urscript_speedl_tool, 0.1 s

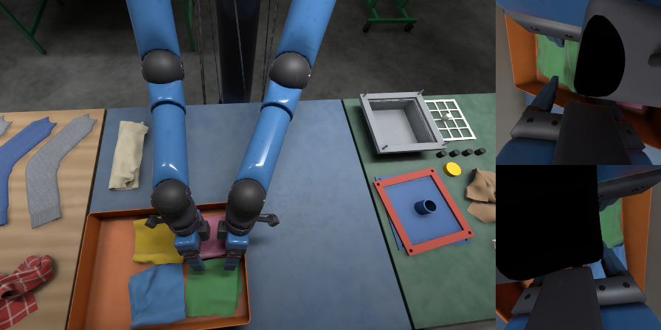R -91 653 16, 18 88 -44, 2 -45 -89, 74. L -12 650 17, -16 88 -45, -2 46 89, 74. Base. Camera 704, 5 92 39, 100 -6 0

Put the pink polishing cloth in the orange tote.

speedl(in_tool([0.001, 0.008, -0.038, 0.00, 0.00, 0.00]), a=5) # right
rq_move(53) # right
speedl(in_tool([0.010, -0.005, -0.027, -0.08, -0.03, 0.00]), a=5) # left
rq_move(54) # left
set_base([0.000, 0.000, 0.00])
